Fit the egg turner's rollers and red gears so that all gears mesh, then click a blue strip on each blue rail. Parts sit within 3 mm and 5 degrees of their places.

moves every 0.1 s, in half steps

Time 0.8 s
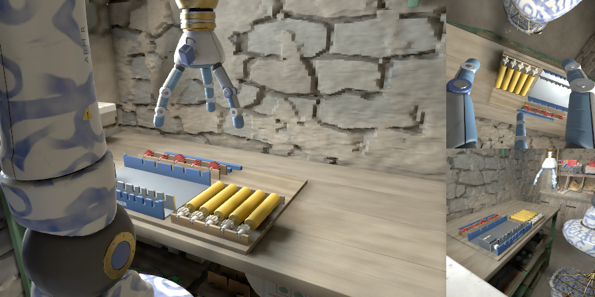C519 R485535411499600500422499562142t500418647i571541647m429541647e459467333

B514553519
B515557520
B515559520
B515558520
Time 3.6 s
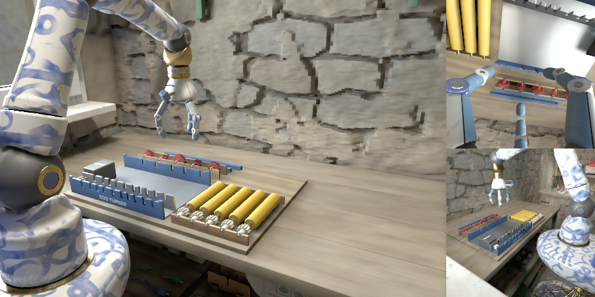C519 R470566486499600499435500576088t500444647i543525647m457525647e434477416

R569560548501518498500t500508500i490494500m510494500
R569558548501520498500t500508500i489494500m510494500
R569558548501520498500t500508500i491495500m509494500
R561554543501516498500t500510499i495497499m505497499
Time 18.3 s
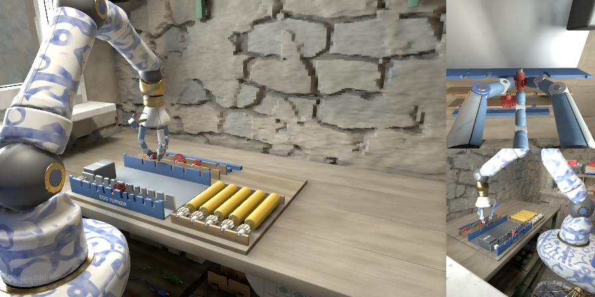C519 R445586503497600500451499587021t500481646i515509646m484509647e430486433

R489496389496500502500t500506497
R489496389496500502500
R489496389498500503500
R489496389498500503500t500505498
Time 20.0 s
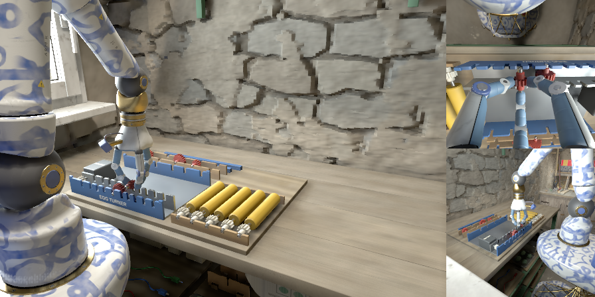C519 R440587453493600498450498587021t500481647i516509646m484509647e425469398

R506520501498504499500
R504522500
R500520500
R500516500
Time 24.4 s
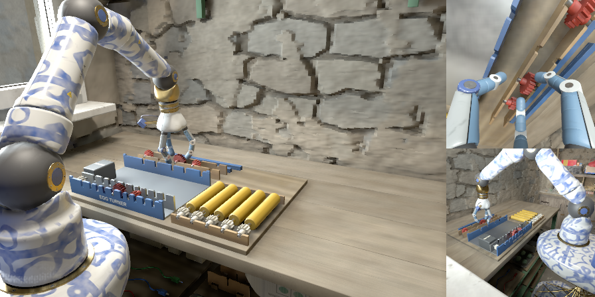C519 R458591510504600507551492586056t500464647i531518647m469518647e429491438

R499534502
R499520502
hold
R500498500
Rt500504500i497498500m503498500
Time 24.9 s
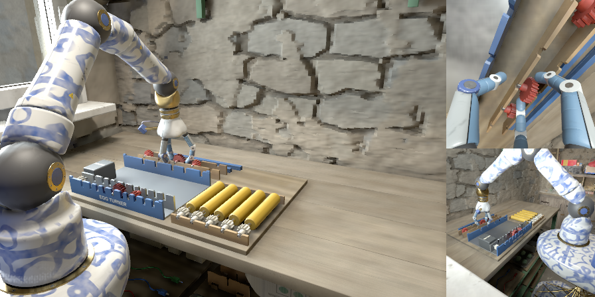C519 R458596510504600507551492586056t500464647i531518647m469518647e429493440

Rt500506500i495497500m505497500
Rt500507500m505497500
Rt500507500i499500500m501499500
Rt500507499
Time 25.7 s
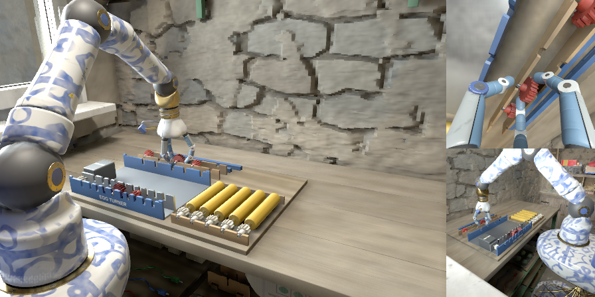C519 R458596510504600507551492586042t500480646i529516647m471516647e429493440

Rt500504501
Rt500504500
Rt500505500
Rt500505500
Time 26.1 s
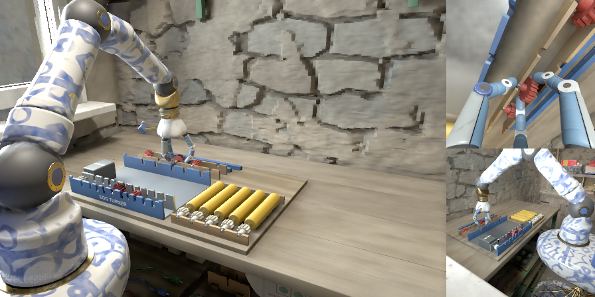C519 R458596510504600507551492586038t500485647i529517647m471516647e429493440

Rt500503500
Rt500502498i494496498m505497498
Rt500505496i489493496m510494497
Rt500508496i487492495m513493496
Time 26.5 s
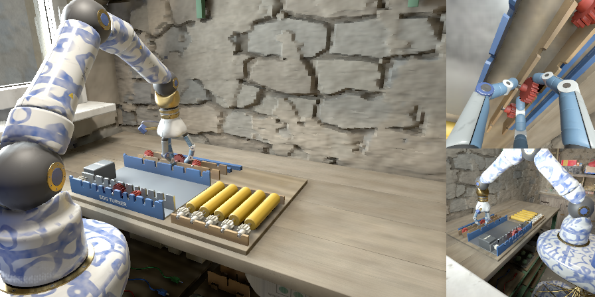C519 R458596510504600507551492586035t500486646i527515647m472515646e429493440

Ri488494496m512494496
hold
hold
R498498499
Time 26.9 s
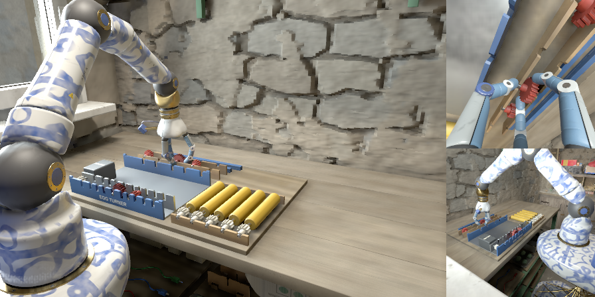C519 R458596510504600507551492586034t500487646i527515646m473515646e429493440

R499494497
R499470497
R498446499
R489430491502498501500
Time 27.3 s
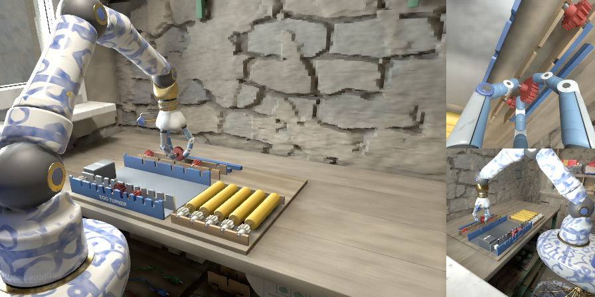C519 R458588510504600508551491586034t500487646i527515646m473515646e429490438

R477428481502500504500
R451452462505500510500
R425480446508500514500
R413494439508500517500
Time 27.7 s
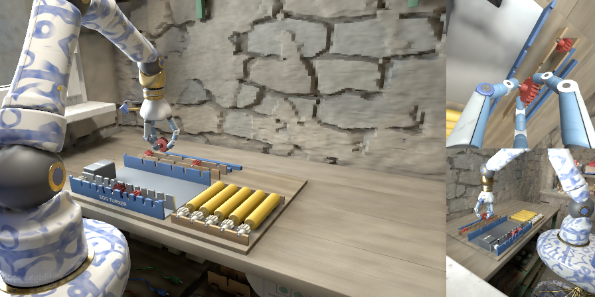C519 R447579503498599512551491585034t500487646i527515646m473515646e425480426

R413500436510500518500
R413502436510500518500
R413500436508500517500
R413500436508500517500
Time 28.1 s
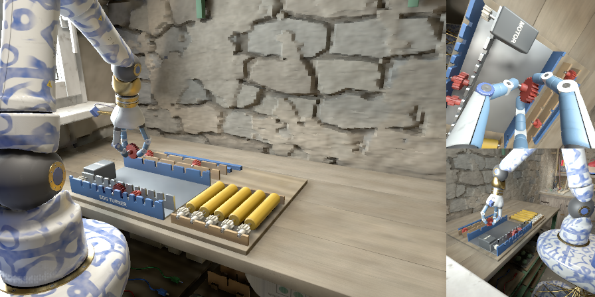C519 R425579487484596521553491584034t500487646i527515646m473515646e422472410

R413502436509500520500
R413500436509500520500i487495496m512495496
R415502440508498517500
R426518449508498514500
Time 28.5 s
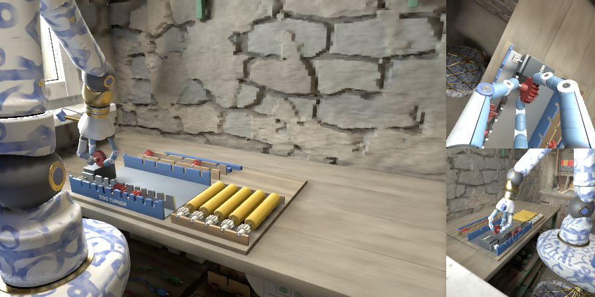C519 R408579475473593527554491584034t500488646i527516646m473515646e420468396

R443534459504500512500
R470536476502500508500
R491530492
R498516499
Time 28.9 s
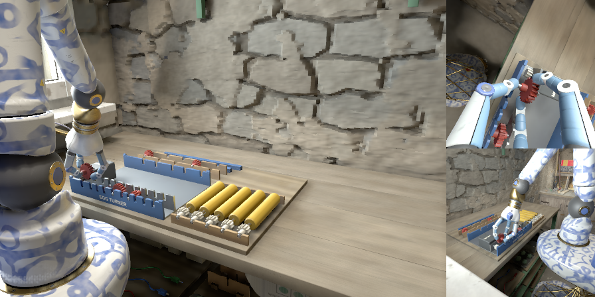C519 R400587469468590529554492584034t500488646i527516646m473515646e419469397

R500504500
hold
R500500500
hold
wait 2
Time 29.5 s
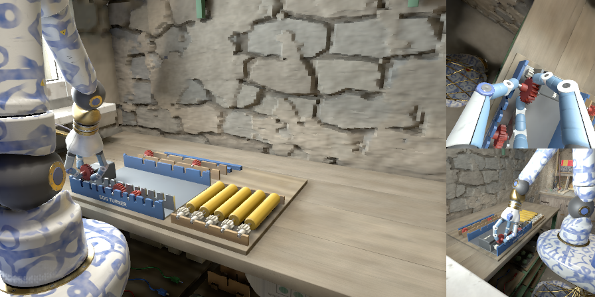C519 R400587469468590529554492584034t500488646i527516646m473515646e419469397

R501510498
R501520498503500499500
R501522498
R501520498
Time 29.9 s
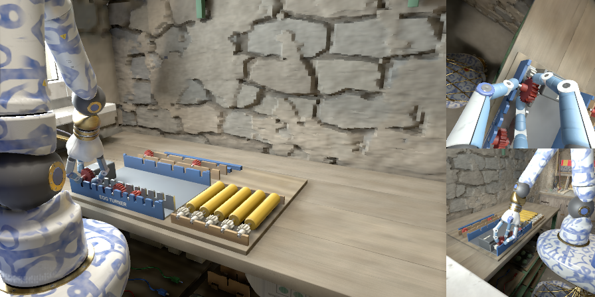C519 R400590469468590530554491584034t500488646i527516646m473515646e420469400

R503518499
R502516501t500505497i491496497m510497497
R500508500t500501499i497499499m503499499
R500504500t500499500i501500500m499500500
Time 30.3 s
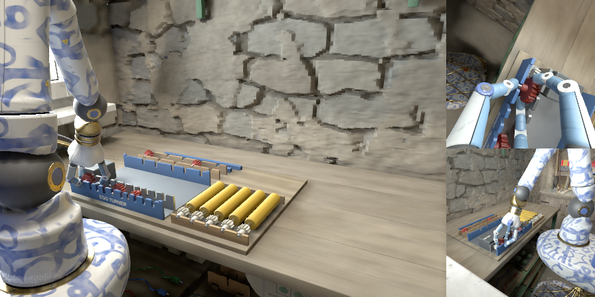C519 R401594469468590530554491584035t500487646i527516646m472516646e421470403

Rt500499500i501500500m499500500
Rt500498500i501501500m499501500
Rt500498500i502502500m499501500
Rt500493500i506503500m496503500
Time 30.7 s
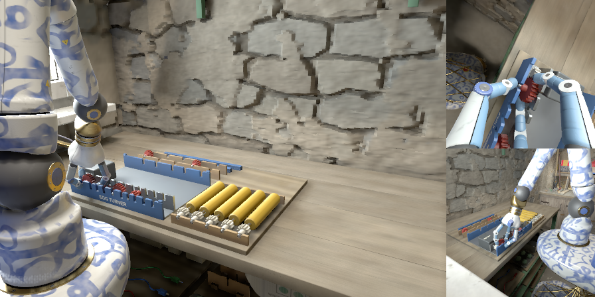C519 R401594469468590530554491584039t500485646i528517646m470516646e421470404

Rt500482501i512507501m491506500
Rt500482500i512507500m493504500
Rt500488500i505503500m497502500
Ri499499500m501500500
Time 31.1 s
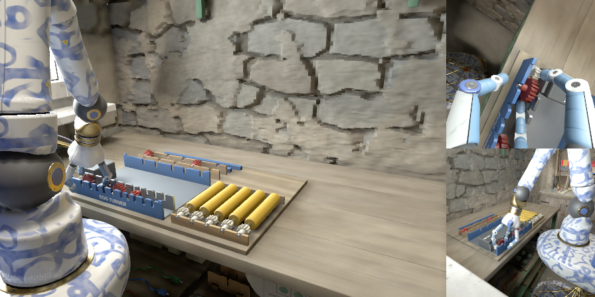C519 R401594469468590530554491584065t500466646i539523646m464521646e421470404

R501494498i496497500
R507470493i495497500
R518450490498502499500i495497500
R542452505491512499500i495498500m502499500
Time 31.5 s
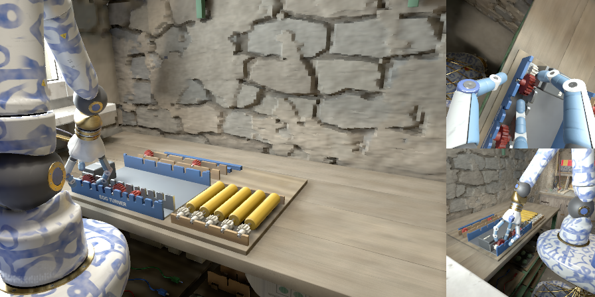C519 R403588467469590530555491583061t500465646i535520647m465520646e420469397

R565464524486520500500t500503500i498499500m503498500
R579482540482526498500t500504500i494497500m507496500
R583494548481532497500t500504500i491494500m510494500
R586500551481534497500t500504500i495497500m509495500
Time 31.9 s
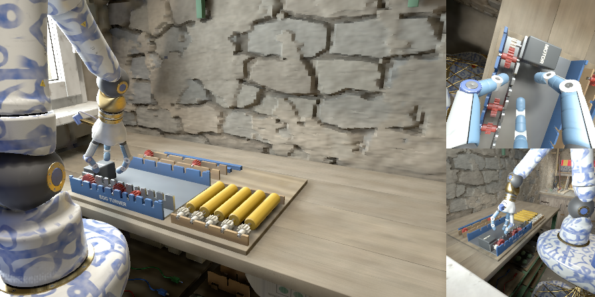C519 R419583475474594524570501572049t500469646i528516647m471517647e422470401

R587500550482534496500t500504500i496497500m504498500e507520561
R585498549483534494500t500501500
R582498549483534494500t500504499i493496498m505497498
R585500549484534495500t500501500i498499500m502499500
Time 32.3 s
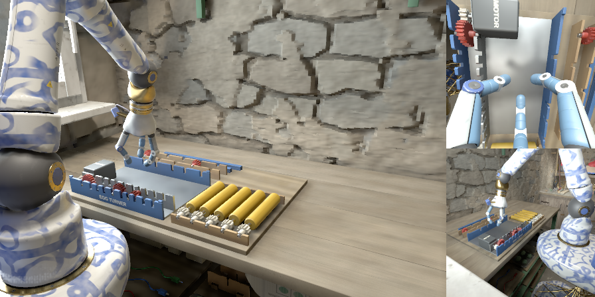C519 R438583486482597515586508551039t500473646i523513646m476514646e424475415

R587500550485534493500t500502499i497499499m503498499
R586500551486534491500t500505499i494497498m506496498
R584500550486534491500t500500501i501501501m499500501
R584500550488534490500
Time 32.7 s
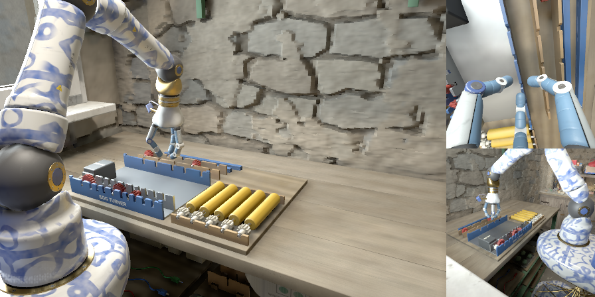C519 R457583497490599507596508526030t500476646i519511645m481511645e428483429

R582500549488534490500t500497501
R576502545490532489500
R564504538492526490500
R540514523497516493500
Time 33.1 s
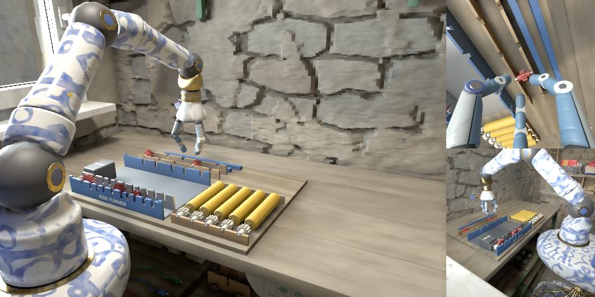C519 R474584507498600499600502502037t500473647i523513647m477513647e433496442

R518522509499508497500
R505512503
hold
hold
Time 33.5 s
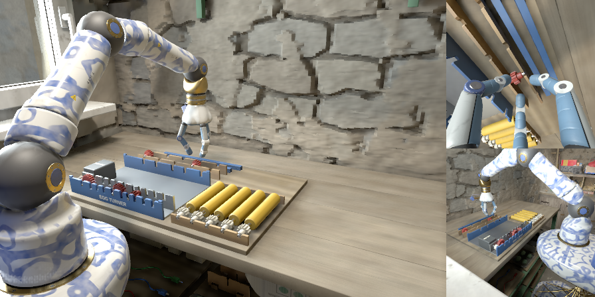C519 R477587508499600499600501498037t500473647i523513647m477513647e434498444

R498500499
hold
hold
hold
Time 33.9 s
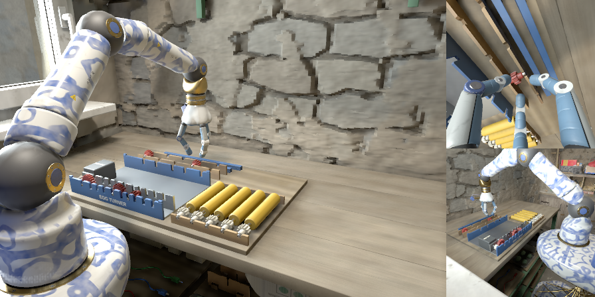C519 R476587508499600499600501499037t500473647i523513647m477513647e434498444

hold
hold
hold
hold
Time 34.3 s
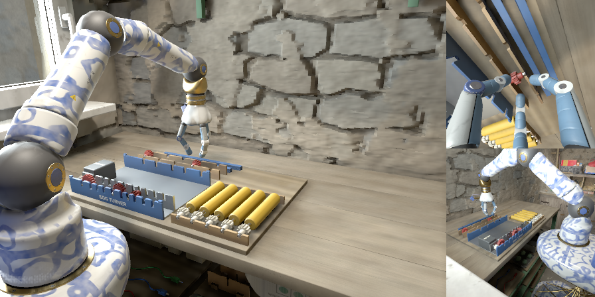C519 R476587508499600499600501499037t500473647i523513647m477513647e434498444

hold
hold
hold
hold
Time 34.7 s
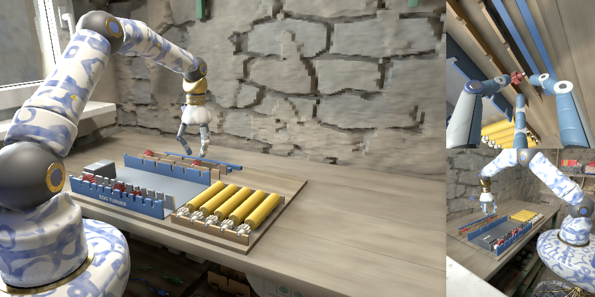C519 R476587508499600499600501499037t500473647i523513647m477513647e434498444

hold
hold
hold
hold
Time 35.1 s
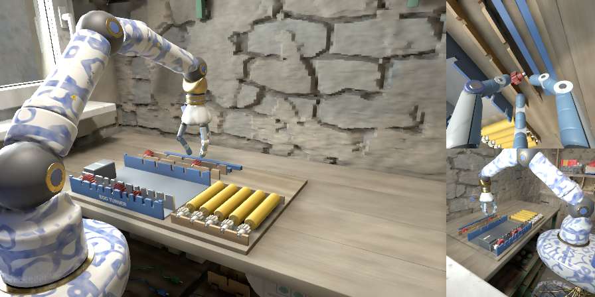C519 R476587508499600499600501499037t500473647i523513647m477513647e434498444

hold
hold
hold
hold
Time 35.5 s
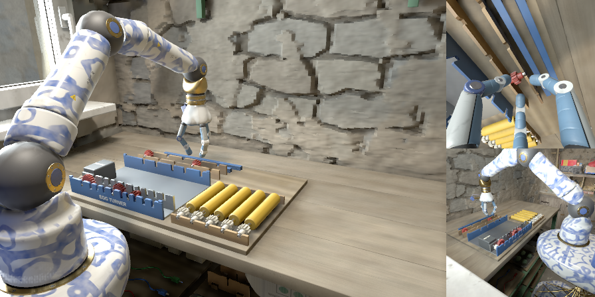C519 R476587508499600499600501499037t500473647i523513647m477513647e434498444

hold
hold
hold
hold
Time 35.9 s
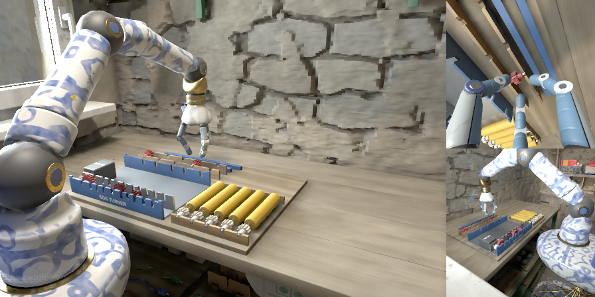C519 R476587508499600499600501499037t500473647i523513647m477513647e434498444

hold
R500504500
R499520502
R499538502
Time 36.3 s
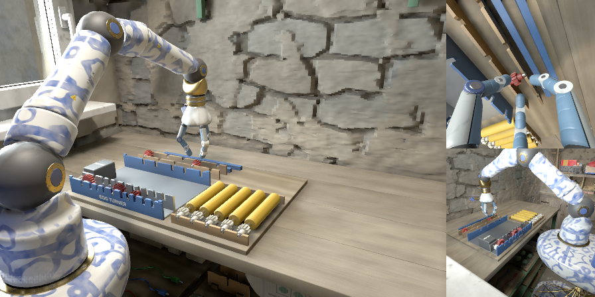C519 R476589508499600499600501499037t500473647i523513647m477513647e434499445

R499542502
R499534502500498500500
R499518502
hold
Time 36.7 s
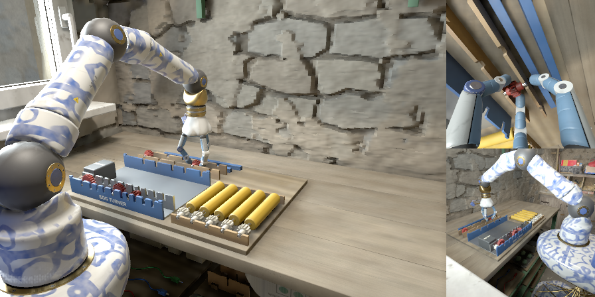C519 R476596508499600499600501500037t500473647i523513647m477513647e435502447

hold
Rt500505500i495497500m505498500
hold
Rt500505500i495497500m505497500
Rt500505500i495497500m502498500
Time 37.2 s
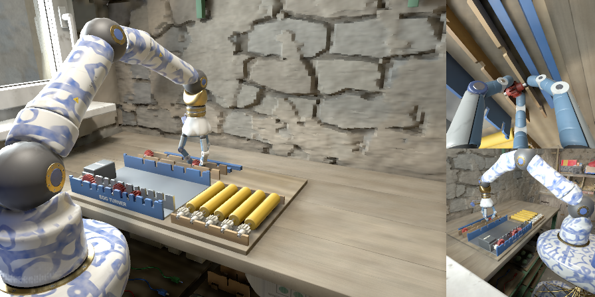C519 R476596508499600499600501500028t500478647i518511647m481512647e435502447

Rt500499500i495497500m500499500
Rt500499499i495497499m500499499
Rt500505498i496498497m506496497
Rt500509497i493496495m511494495
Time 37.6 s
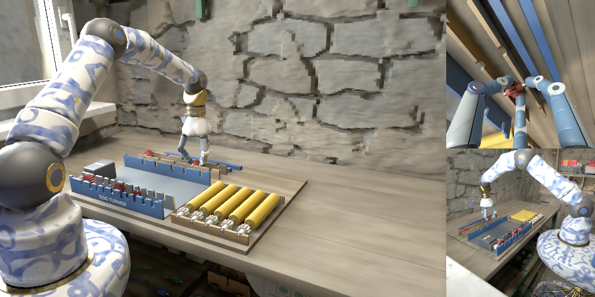C519 R476596508499600499600501499026t500478646i515509647m481511647e435502447

Ri493496496
Rm509494496
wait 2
Ri493496497
R502494501
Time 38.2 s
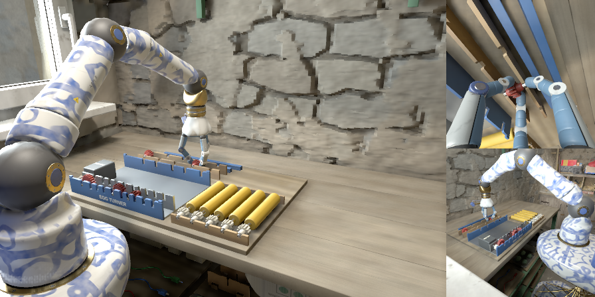C519 R476596508499600499600501500024t500480646i515509646m482511647e435502447

R502474501
R497454498
R476450482
R452460467499500497500
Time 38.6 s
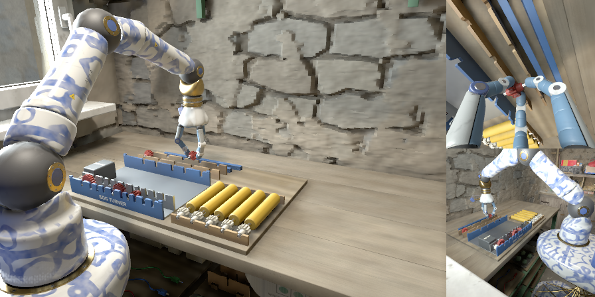C519 R473587506499600499600501499023t500480646i515509646m482511647e433497443

R432476455
R421492448497502498500t500508497i492496496m510493495
R419498444497500498500t500507498i492496497m509493496
R416498445498500496500t500508497i491496496m510492495
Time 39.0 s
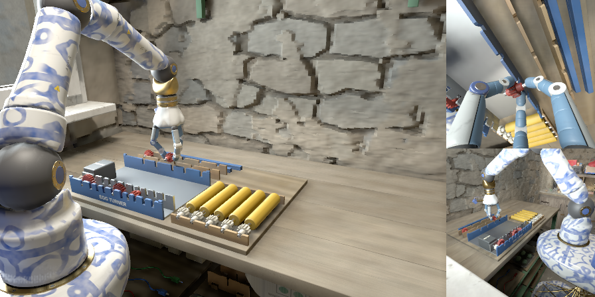C519 R456585495502600498600498499023t500480647i514509646m482511647e422486433

R416498445t500509496i490495495m512492494
R416498445497500498500
R416498445497500498500m513492494
R416500445497500498500
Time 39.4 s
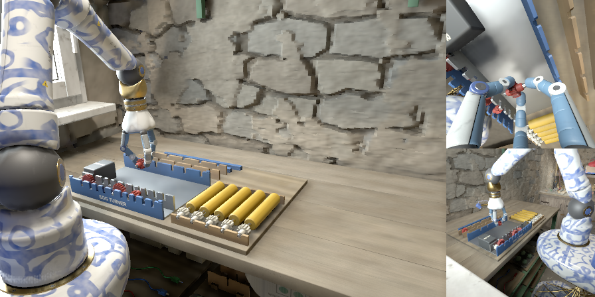C519 R439585484504600497600496499023t500480646i514509646m482511647e414477421

R417500443497500498500
R420498447497502498500
R428498453
R440502460498500499500
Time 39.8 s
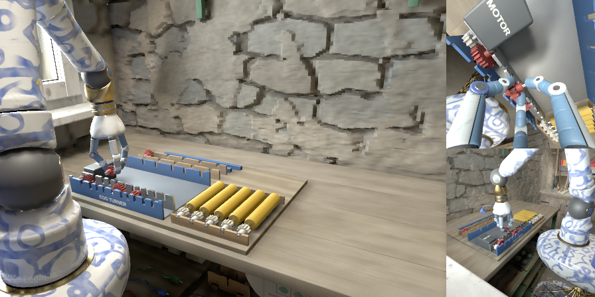C519 R420585471506600496600494498023t500480646i514509646m482511647e410473410

R462508474
R481514488497500501500t500508497i493496497m511492495
R495512497t500506498i494497498m509493496
R498504499
